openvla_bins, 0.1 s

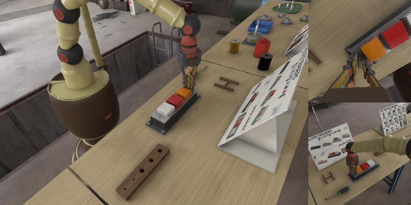R 161 -81 939, 9 76 65, -95 26 -17, 13. Base. Camera 628, -8 -76 -65

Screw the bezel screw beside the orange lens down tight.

128 128 128 125 111 113 14 128 128 128
